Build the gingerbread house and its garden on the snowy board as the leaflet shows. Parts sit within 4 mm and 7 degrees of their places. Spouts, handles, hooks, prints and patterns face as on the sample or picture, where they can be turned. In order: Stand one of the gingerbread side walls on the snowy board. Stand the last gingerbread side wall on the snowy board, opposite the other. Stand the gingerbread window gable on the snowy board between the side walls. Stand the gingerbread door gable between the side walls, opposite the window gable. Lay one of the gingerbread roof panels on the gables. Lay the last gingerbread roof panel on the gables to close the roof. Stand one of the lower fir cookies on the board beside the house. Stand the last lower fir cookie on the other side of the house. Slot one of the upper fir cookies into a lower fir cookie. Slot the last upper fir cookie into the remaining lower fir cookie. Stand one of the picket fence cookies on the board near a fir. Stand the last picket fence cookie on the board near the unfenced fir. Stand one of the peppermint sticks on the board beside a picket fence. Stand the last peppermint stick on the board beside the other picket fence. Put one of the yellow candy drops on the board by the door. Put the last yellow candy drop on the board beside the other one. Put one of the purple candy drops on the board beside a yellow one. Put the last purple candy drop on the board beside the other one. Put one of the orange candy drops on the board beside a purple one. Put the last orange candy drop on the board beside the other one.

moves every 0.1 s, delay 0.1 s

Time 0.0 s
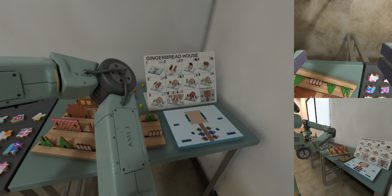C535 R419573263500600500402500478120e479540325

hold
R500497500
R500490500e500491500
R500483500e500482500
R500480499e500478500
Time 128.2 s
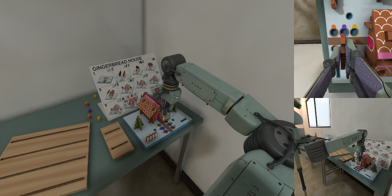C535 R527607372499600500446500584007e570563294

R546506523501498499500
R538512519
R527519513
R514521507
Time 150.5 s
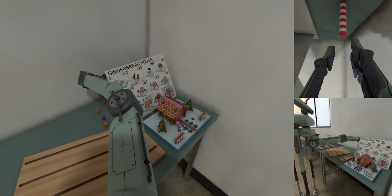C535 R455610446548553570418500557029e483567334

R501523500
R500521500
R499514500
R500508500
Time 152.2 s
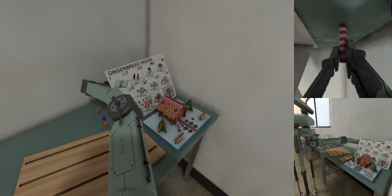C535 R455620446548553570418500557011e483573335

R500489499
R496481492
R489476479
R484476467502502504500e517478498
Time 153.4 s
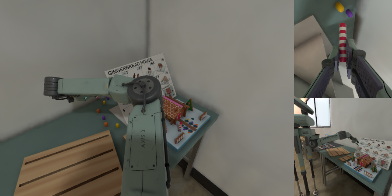C535 R434598404532559574453442566011e500555332

R486475456508516534500e513503500
R494471461506516533500
R504468467505516532500
R516468474504517533500e532492492
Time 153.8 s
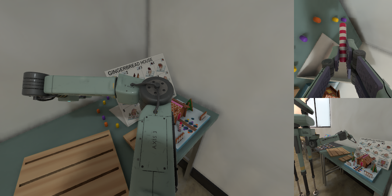C535 R430587386519563575502423564011e507556332

R528472482503518534500e541496490
R536477489502517533500e549499486
R541482495501518534500e553504483
R542486498500518533500e552515483
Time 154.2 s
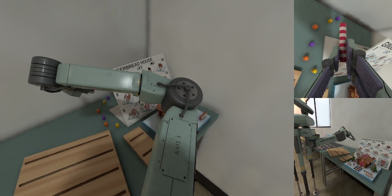C535 R442575378506565576553434553011e524554328

R543490500498517533500
R543494501497517532500
R543496502496518532500
R542497502495518532500
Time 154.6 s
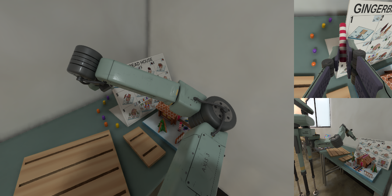C535 R461571378493567574589471535011e545565320

R543498502494517531500
R543499503493517531500
R542500503492518530500
R544501503490518531500
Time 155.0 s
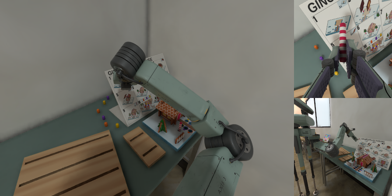C535 R479570379479567571598519510011e558582311

R544502503489518531500
R544503504489517530500e509536482
R543505504488517529500e505532484
R543506504486517528500
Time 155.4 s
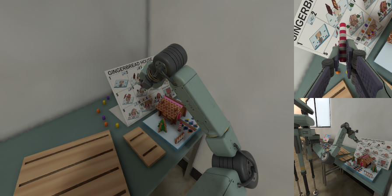C535 R498571380466566568577560480011e564598303

R545506503485517529500
R546508503484516528500
R546509504483516527500
R546511504482516527500
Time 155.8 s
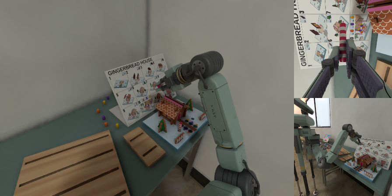C535 R518575381454564562537577449011e566609296

R547513504481516527500
R548517504479516527500
R549520504478515526500
R547524504479514524500
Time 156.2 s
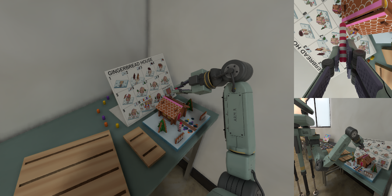C535 R538581383443560556492564423011e567613291

R546528504479514522500
R543534504478513521500e499504498
R537540504479512519500
R526543503481510516500
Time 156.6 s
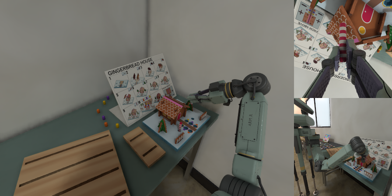C535 R558594384433555549459528413011e568614289

R517543501483509514500
R508535501488506509500
R503524501494503504500
R500513500498501501500
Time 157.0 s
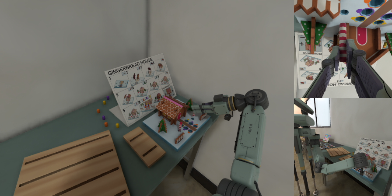C535 R564611385428553545447501415011e567618288

hold
R500500500
hold
hold
R499502499
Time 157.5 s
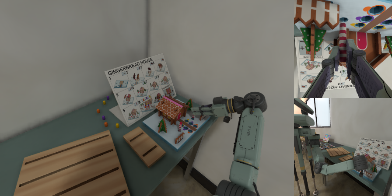C535 R564613385428553545447500415011e566620288

R499504499
R500506499
R500506500
R500507500
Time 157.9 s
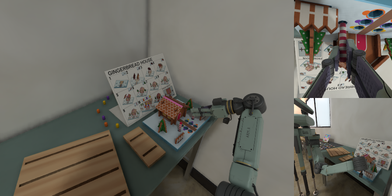C535 R564615385428553545447500415011e566621287

R500507500
R500506500
R500504500
R500503500
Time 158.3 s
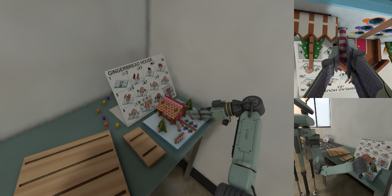C535 R564617385428553545447500415011e565622287

hold
hold
R500501500499500500518
hold
hold
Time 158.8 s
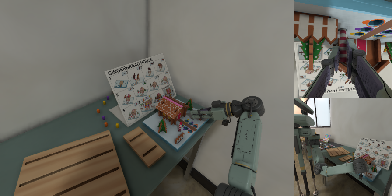C535 R564618385428553545447500415013e565622287

hold
hold
hold
R500495500
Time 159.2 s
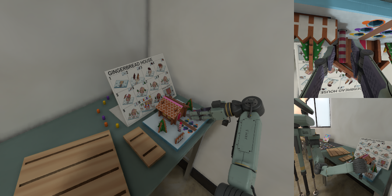C535 R564618385428553545447500415029e565622287

R500488500
R500475500501499499500
R499461500503498497500
R493453498507494493500e512473502
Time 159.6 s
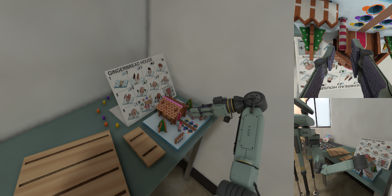C535 R564610385428554545448501415029e566620287

R483453494511490487500e514473496
R471458491515486483500e513477494
R461468488517483481500e507487497
R455476487518481480500e505490498
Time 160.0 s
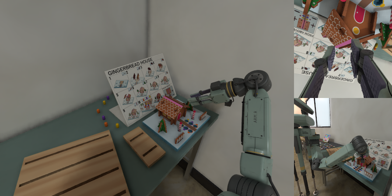C535 R555591382433560544465526410029e572609287

R452482487518479479500e505489497
R451487486517477478500
R453492487516476479500
R452494488516475479500
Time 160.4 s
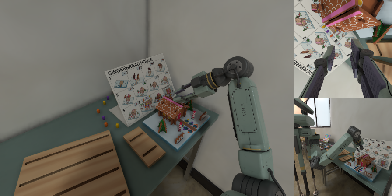C535 R534584376441570540507554416029e574604286

R454496489516474479500e502482505
R456498489514474480500e502478506
R458500489513474481500
R457501490513473481500
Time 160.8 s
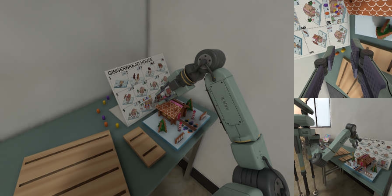C535 R514582371450579536554561442029e573597289

R458501491512473481500
R457502491511471481500e492471517
R458504492509471481500e491470517
R459504492508471482500e485476522
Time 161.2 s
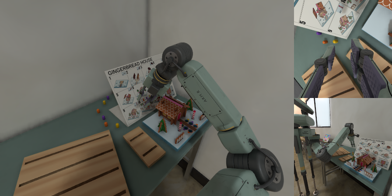C535 R496583368461586531587546482029e570588297

R458505493508469483500
R458506494507469483500e479472523
R459507494506469484500e480467519
R458507495505469484500e474475523
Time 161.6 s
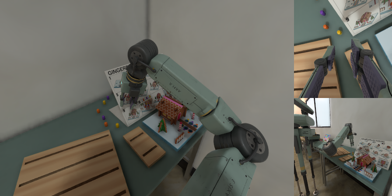C535 R477586365472592526594521528029e562577307

R457509497505468484500
R457512500503468485500
R456513501502467486500e462475522
R458515504501467486500e461476519
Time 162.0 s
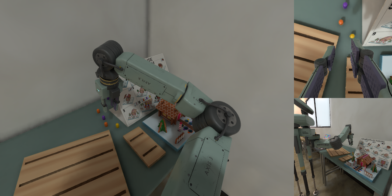C535 R458591364483597519571498571029e548568319

R459517507501467487500e456489521
R461523512500467488500e453501522
R467529519499467488500
R485531521498470489500
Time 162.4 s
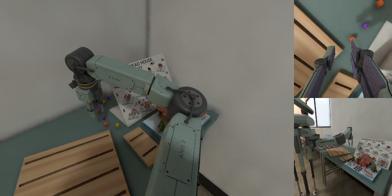C535 R441599368495599514527488596029e529562328

R508529520497472490500
R530524516497473491500
R545517508496473492500e525496491
R547516502496475493500e530493488
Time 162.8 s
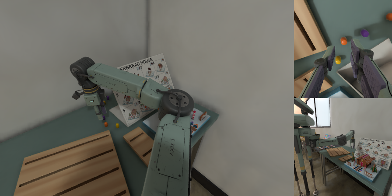C535 R447611376505600508483493598029e522566331

R539515499496480495500
R524516498497487496500
R510514499499494498500
R502508500500498499500
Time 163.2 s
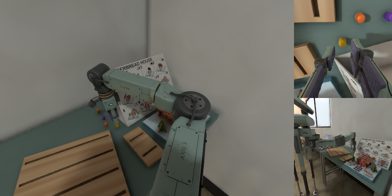C535 R461618375510599505458499591029e532565327

R500503500
hold
hold
R500506500499500500503
R500511500
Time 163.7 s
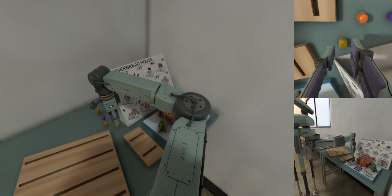C535 R461619375511599506457500590029e533566327

R500513501500500500500
R500512500
R500510500
R500507500
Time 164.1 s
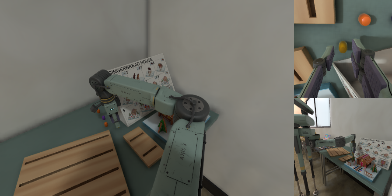C535 R461624375511599505457500590032e533569327

hold
hold
R500500500
hold
R500500500500500500478
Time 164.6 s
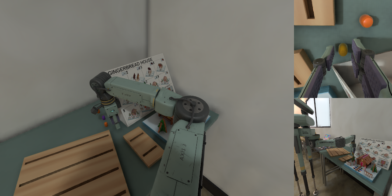C535 R461626375511599505457500590032e533569327

hold
hold
hold
hold
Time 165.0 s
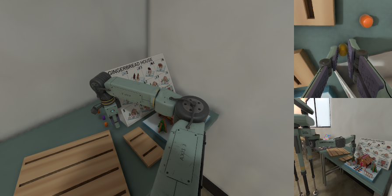C535 R461626375511599505457500590016e533569327

hold
R500499500
R500494500500501500500
R501488497500503500500
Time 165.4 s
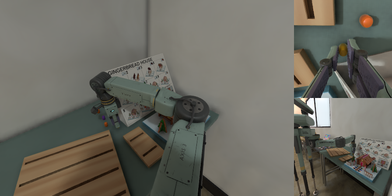C535 R461626375511599505457500590015e533569327

R504482486501512501500
R507481474503523502500
R509482465503530504500
R510486462502534504500
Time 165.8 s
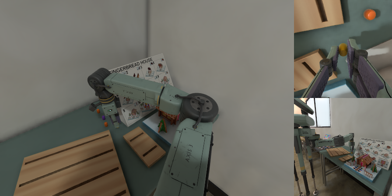C535 R463618367510599506480496598015e537565325

R510489463502535504500
R510490464502536504500
R510491467501536504500
R510491468501536504500
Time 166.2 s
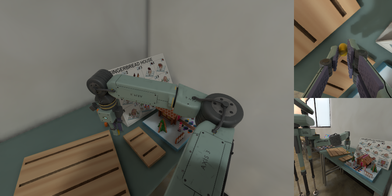C535 R468613352507600506532492594015e547561318

R510492469501536504500e518492483
R510492470501536504500
R511492471500536504500
R511491472500536504500
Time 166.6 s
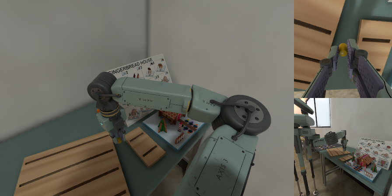C535 R472610338504600506576493564015e555557310

R511489474500536504500
R513488476500536504500
R517486482499535504500
R520484491499535504500
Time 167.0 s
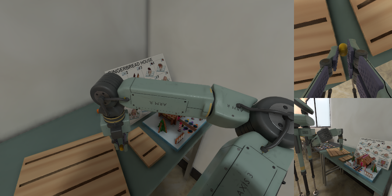C535 R477605327500600506599499515015e562550299

R521484502499535503500e514499478
R522486510499536503500e512508486
R522489516499535504500e510503485
R523489519499536504500e508494481
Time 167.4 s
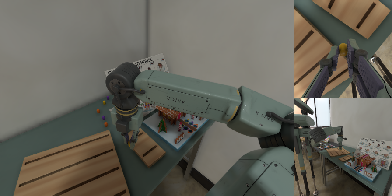C535 R487598328497600505593504463015e569549288

R524491519499536503500
R524492520498535503500e506500488
R525493521498535503500e507508494
R525494520498534503500e505503492
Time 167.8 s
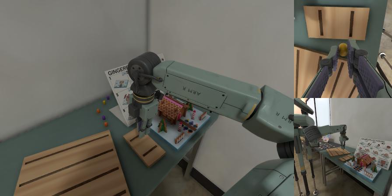C535 R497594337494600504560507421015e572547281

R527494520498535503500e503495488
R529494521498536503500
R532495522497536503500
R533496523497535503500
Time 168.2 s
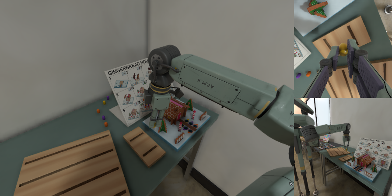C535 R509592346492600504511505401015e573547277

R537497525497535503500
R541498527497533503500e503506500
R543502528499520502500e506520508
R544508529500507500500e504520511
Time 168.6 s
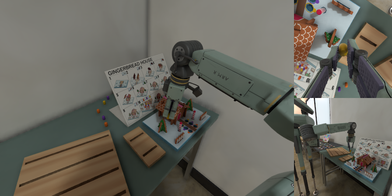C535 R526590357488599504463500407015e574546275

R543515528e502517511
R540522526
R532534522
R523543517e502515506
